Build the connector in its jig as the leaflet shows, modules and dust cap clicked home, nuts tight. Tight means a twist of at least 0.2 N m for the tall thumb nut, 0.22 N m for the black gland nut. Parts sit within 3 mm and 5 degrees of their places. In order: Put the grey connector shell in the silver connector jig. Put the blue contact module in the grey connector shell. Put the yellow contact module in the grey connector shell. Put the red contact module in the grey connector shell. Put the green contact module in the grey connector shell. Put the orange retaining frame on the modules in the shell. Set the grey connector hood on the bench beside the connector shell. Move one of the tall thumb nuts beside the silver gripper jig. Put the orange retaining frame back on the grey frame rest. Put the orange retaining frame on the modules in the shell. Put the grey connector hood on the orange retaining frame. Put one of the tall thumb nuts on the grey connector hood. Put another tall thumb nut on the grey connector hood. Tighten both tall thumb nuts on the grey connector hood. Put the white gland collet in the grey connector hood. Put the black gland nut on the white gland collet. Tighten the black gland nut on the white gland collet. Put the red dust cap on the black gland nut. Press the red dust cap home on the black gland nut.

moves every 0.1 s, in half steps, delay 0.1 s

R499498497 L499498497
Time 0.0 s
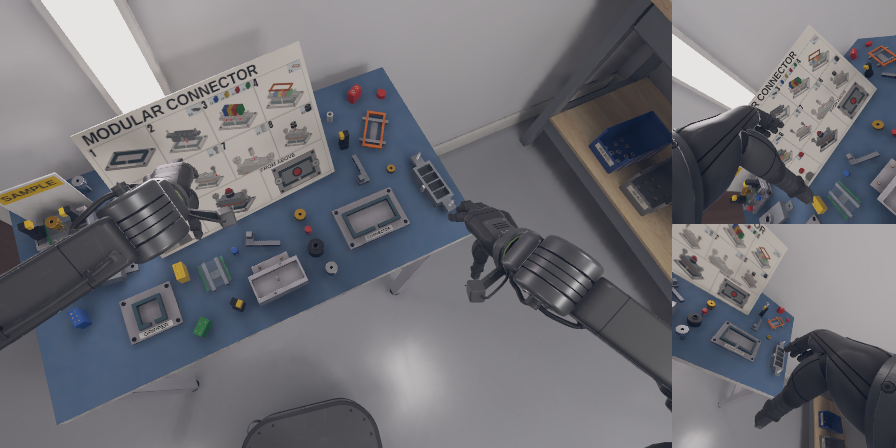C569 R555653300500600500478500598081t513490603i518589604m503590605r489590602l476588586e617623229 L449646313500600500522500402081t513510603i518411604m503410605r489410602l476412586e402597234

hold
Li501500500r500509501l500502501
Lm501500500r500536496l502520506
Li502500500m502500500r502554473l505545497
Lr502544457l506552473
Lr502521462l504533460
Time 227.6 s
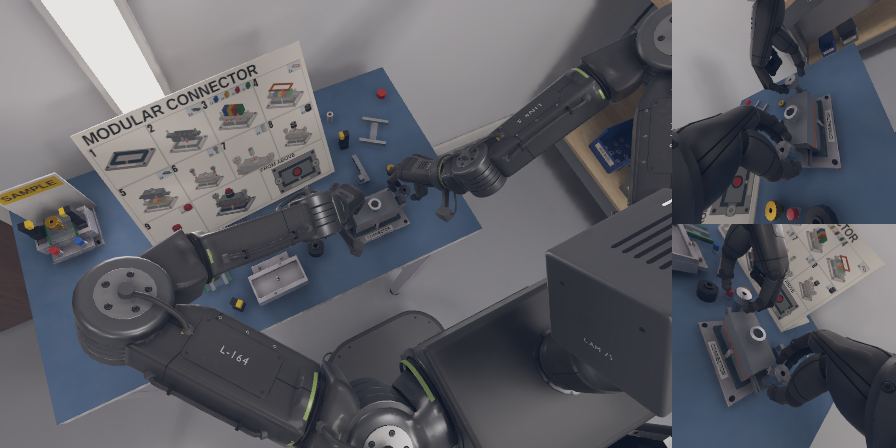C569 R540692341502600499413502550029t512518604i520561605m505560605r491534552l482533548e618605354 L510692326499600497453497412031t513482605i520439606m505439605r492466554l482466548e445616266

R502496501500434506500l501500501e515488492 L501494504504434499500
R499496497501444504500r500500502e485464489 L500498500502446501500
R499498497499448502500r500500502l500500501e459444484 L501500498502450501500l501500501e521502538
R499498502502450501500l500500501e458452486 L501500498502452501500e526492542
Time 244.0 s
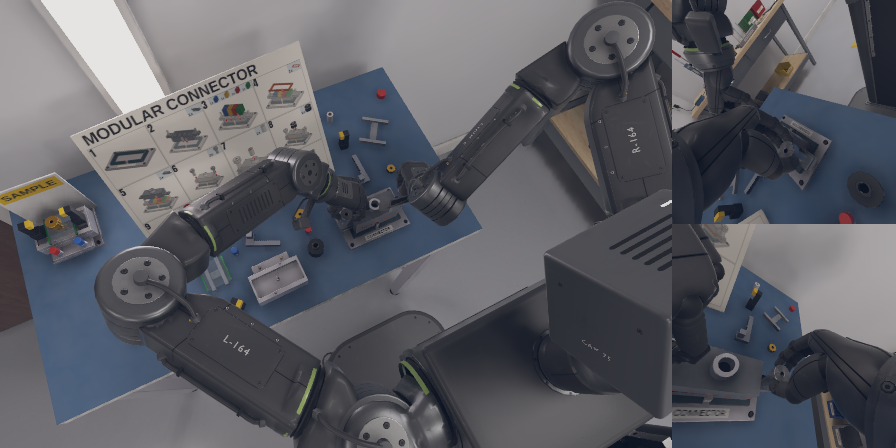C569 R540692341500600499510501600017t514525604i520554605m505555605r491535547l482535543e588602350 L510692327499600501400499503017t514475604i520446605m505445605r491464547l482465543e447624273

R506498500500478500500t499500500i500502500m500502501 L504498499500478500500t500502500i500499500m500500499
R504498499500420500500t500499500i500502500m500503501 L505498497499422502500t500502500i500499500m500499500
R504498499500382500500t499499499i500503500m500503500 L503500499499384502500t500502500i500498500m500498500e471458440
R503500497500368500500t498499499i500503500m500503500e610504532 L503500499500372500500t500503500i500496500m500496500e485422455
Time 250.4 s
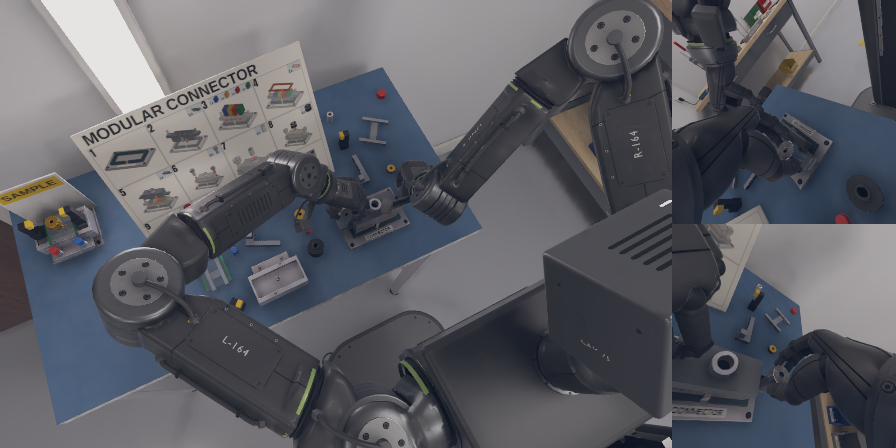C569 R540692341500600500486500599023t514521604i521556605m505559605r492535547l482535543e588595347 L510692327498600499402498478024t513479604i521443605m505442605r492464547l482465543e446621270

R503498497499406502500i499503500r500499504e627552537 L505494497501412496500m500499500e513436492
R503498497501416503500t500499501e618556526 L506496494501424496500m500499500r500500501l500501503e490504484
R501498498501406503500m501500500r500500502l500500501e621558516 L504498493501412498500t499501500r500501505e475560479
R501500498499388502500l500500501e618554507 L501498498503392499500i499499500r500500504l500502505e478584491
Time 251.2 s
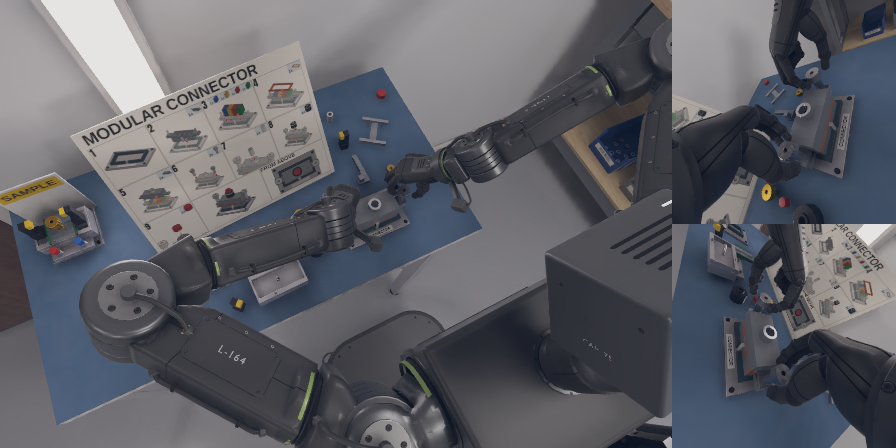C569 R541692341502600499403502525030t513518605i520561605m506561605r492534553l482533548e624608354 L510692327500600499479499402030t513482604i520440605m505440605r492465552l481467547e444621267

R499498497501452503500l500500501 L501500498502454501500e520508536
R501498498499454502500e453440483 L501500498502456501500r500500502l500500501
R501498503502456501500 L501500498500456500500l500500501e524492537
R497496501501458503500e508522507 L501498498499458502500l500500501e528482543
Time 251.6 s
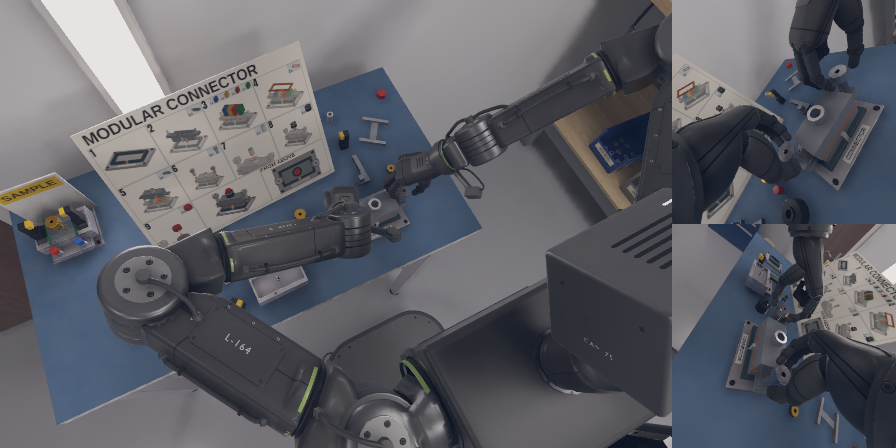C569 R541692341501600500400501494030t513518605i520561605m506561605r492534555l482533550e620600351 L510692327501600500508500400030t513482604i520439605m505440605r492465554l482467548e447623273

R498498499501458503500 L503498499499458502500r500501501l500500501e532472544
R499498496499456502500 L503498499499458502500l500500501e538468546
R503500497498456499500e544596521 L503500499499458502500e540468547
R503498497500456500500 L501498498500458500500e539466540
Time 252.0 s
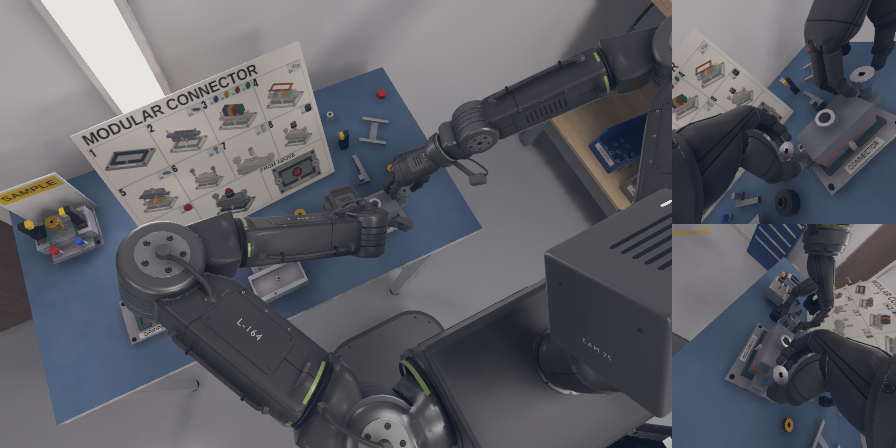C569 R540692341500600500405500470030t513518605i520561605m506561605r492534555l482533550e623607353 L510692327500600500533500406030t513482604i520439605m505440605r492466555l482467549e452619280

R503500499500448500500 L501498498500450500500e554450547
R501500498500420500500 L501500498500424500500e598414568
R501500498500392500500t500505500i500496500m500497501 L501498498499394502500t500497500i500504500m500503500e633400577
R501498498497372501500t500506500i500495500m500496501 L498498499499374502500t500496500i500505500m500504500e643410570
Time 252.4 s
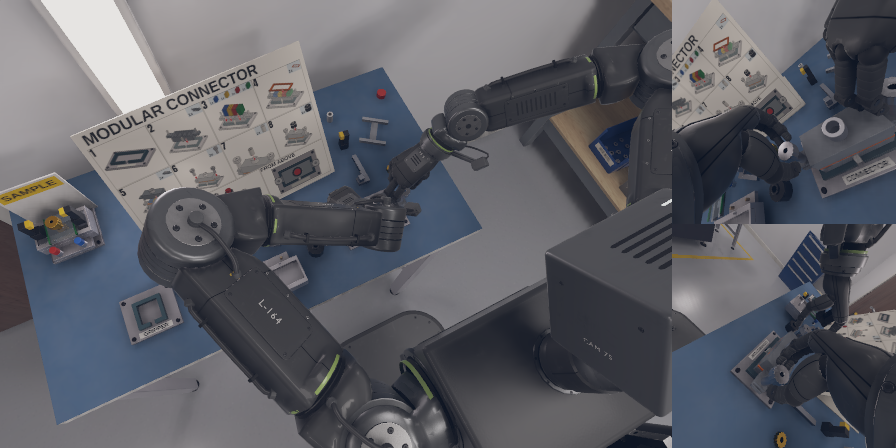C569 R540692341501600501419501441030t513518605i520561605m506561605r492534555l482533550e625619356 L511692327501600500560499420030t513482604i520439605m505440605r492466556l482467550e461611288

R501498496497378501500i500495500m500495500 L501496498499380502500m500504500e622440550
R497496495497416501500t500501500i500499500m500499500 L501496498499418502500t500497500i500505500m500504500
R497498495500456500500t500505498i499498499m500497498l500500499 L501496496499458502500t500497500m500504500
Rt501512496i499495498m499494497r500500498l501500498 Li500501500m501500500
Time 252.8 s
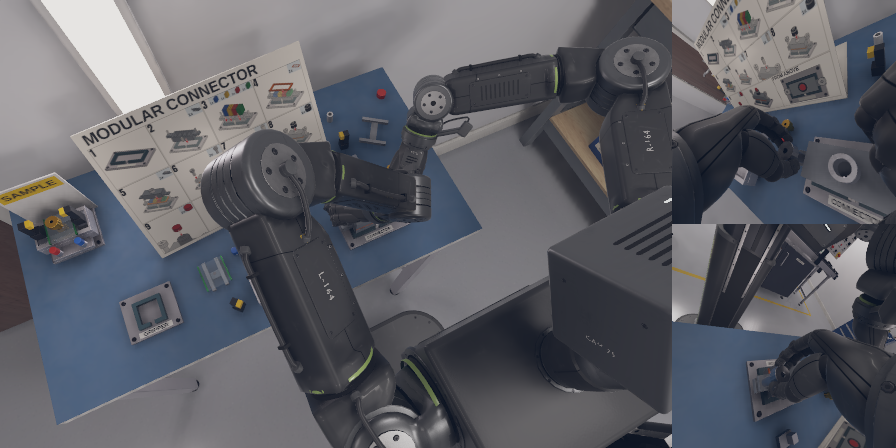C569 R541692341500600500473500404021t513523605i520556605m506557606r492534555l482533550e614626359 L510692327500600500596500473022t513478604i520444605m505444605r492466556l482467550e482599298

Rt501515495i499494498m499493497 Lt501496499i500502499m500502499
Rt500512496i500496499m500495498r500500497l501500498 Lt501489497i499506498m500506497r500500498l500500498
R499498497500502500500t500513496i499495499m500494498l501500498 L501498498500502500500t501487496i499508498m499508497
R499498497500534500500i499494499r500500498 L499498497500532500500t501489497i499507498r500500497l501500498e503480490
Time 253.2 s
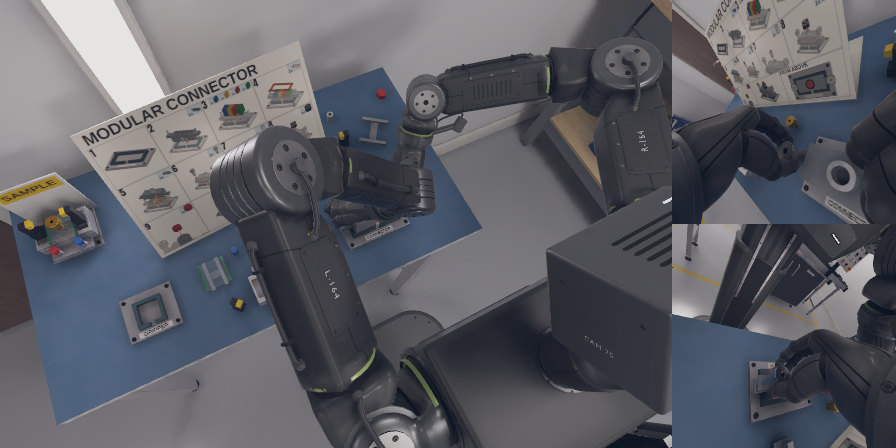C569 R541692341500600500480500402018t514525604i520555604m505556604r492534553l483533548e612626359 L511692327500600500598500480019t513476604i520445605m505444605r492466555l482467549e483599298

R501498498500578500500t500514496r500500498l500500498 L499498497500576500500t501489497i499507498l501499498e491466476
R501498496502614501500r500500498l500500498 L499498496500612500500r500500498
R501498496502630501500t501515495m500493498r500500498l500500498 L501498496500628500500t500487496r500500498l500500498e416498447
R499498497499622502500t502516495i499493498m500491497r500500498l500500498 L499498496500620500500t500485496i499508498m500508498r500500498l500500498e401516442
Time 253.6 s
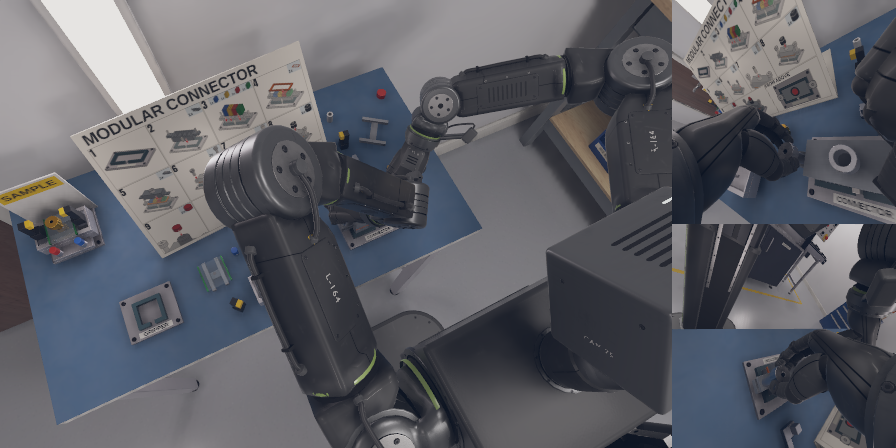C569 R541692341501600500447501415017t512525604i520554605m505556605r492534551l483533546e620624358 L510692328500600500585500448018t513476604i520447605m504445605r492466552l483466547e482595295

R499498497499604502500r499500498 L499498496501602498500t500483495m500509497r500500498e398530439
R499498497499588502500r499501498l500501499 L499498497501584498500i499509497r500500498l500500498e402540439
R501498496499578502500e490434486 L499498497501576498500r500500498e405552435
R502498494497576501500e512494495 L499498497503578499500r500499498l500499499e409556430
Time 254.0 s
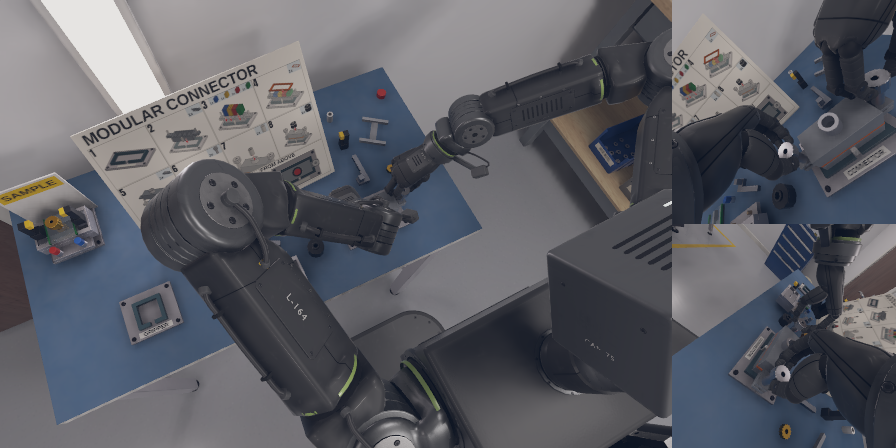C569 R541692341501600501406501465017t513526604i520554605m506556605r492534548l482533544e626613355 L511692327500600499538499407017t513476604i520447605m505446605r492466550l482466545e466598286

R500498494497580501500e534560505 L499500497502582501500e417556427
R501498498499588502500r500501499l500501499 L499498497502584501500e429552426
R499498502502604501500 L499500497500598500500e443540431
R499498502504618501500 L499500496499614497500t500483494r499499499l500499499e471506453
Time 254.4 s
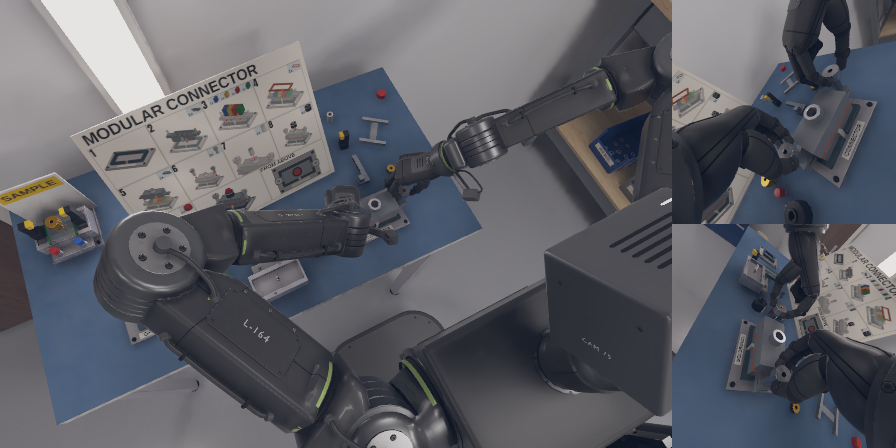C569 R541692341501600499401502510017t512526604i520554605m506557605r491535548l482534544e630617354 L511692327499600499491499400017t513476604i520447605m505446605r492466548l482465543e452607275

R499496502503606503500 L499498497501602496500
R499496502503582503500e449518515 L499498502504576495500
R502498501501558503500 L499498502503552497500e550430529
R503498499500544500500t502516494r500501500e451488507 L499498504502540501500e529464520
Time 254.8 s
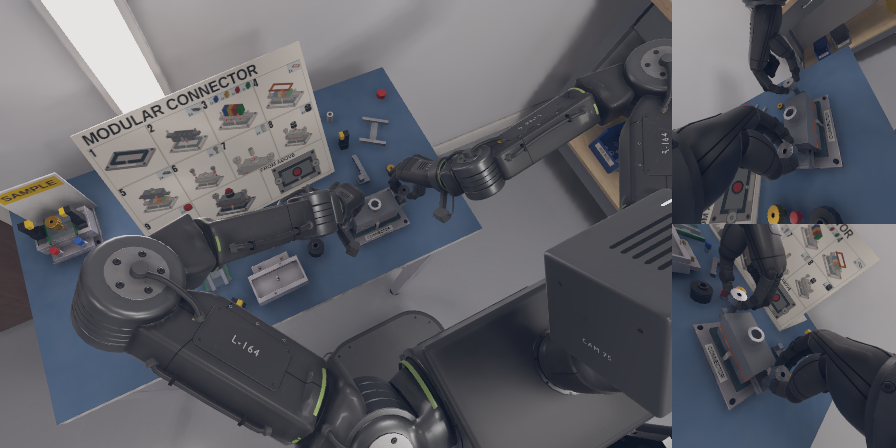C569 R540692341500600500424500565017t513526604i520554605m506556605r492535547l482535543e624624357 L511692326500600499438499422017t513475604i520447605m504445605r491465547l482464543e450604270

R503498499500540500500e454476506 L501498504502536501500t500486496i499508498r500499499
R503498499501540498500e449472502 L501498503502536501500t500485495e454576479
R503498499501540498500t502515495i499491497e446470499 L501498498500540500500t500483494
R501498498499562497500e406434490 L501500498500562500500
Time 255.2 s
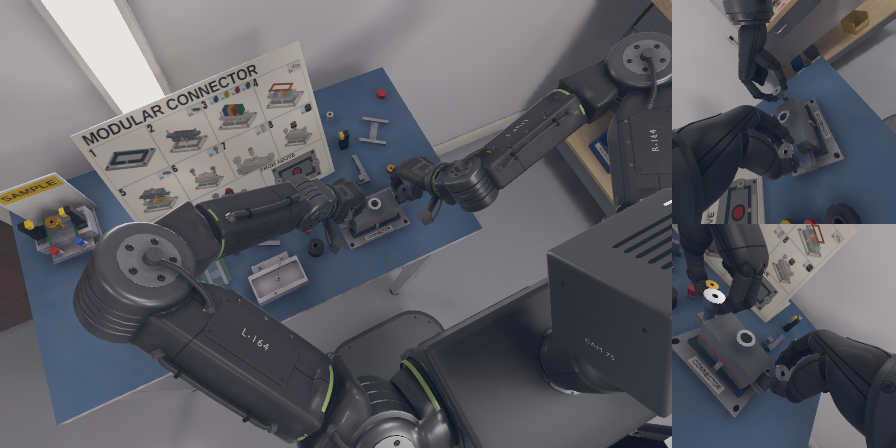C569 R540692341499600500443500582017t514526604i520555605m506557605r492536547l482535543e616622358 L510692327500600500422500438017t513477604i520448605m505446605r491464547l482464543e451603271

R503498499499594497500e352388464 L501500498500594500500i498508497
R504498501501620498500e328372442 L501498498499620497500
R504498501503634497500t501514496i498493498m499491497e338394428 L501498498499630496500t499484495i498507498m500507497
R504498501503606499500t500507498i499497499m500496499e382432436 L502498501499604496500t499493498i499504499m500503499
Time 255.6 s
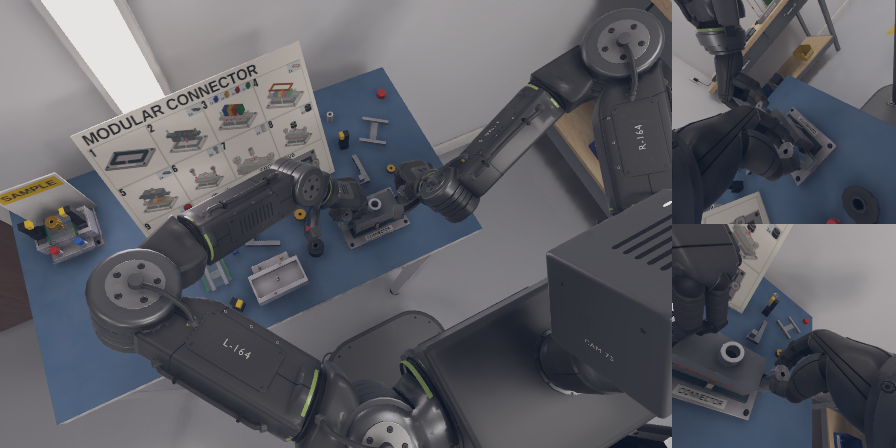C569 R540692341500600498486502599017t514526604i520554605m506556605r492536547l482535543e596607354 L510692327498600500402498480017t514476604i520447605m505446605r491464547l482464542e446620271

R504498499503560499500t499501500i500501500m500501500 Lt500501500i500501500m500501500
R506498500502492501500t500500499m500502500e485472480 L504498501500492500500t500502500i501500500m500499500
R504498499500430500500t500499499i500502500m500503500e528474497 L504498499499432502500t499502500i501499500
R504498499500388500500t500499499i500503500m500503500e565482513 L503500499499392502500t499502500i500498500m500498500
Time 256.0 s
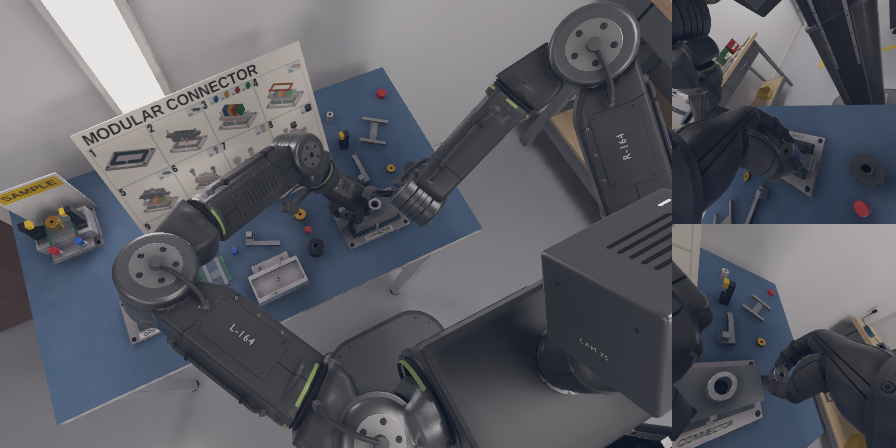C569 R540692341500600500528500596020t514523604i520555605m506557605r492536547l482535543e581598346 L510692327501600500402501521020t515478604i520446605m505445605r491464547l482464542e449625277

R503498497500370500500t499499500i500504500m500504500e602500529 L501500498501374503500t499504500i500496500m500496500e479440447
R504498495500378500500t499499500m500501500e625526543 L503498499503382499500i499494500m500495500r500501503l500501503
R503498497499394502500i500501500e628544540 L504496499503400497500l501502504
R503498499501410503500t499498500i500501500r500498502l500500502e622554533 L506494496501418496500t499501501m501498500r500502506l501503504e512444495
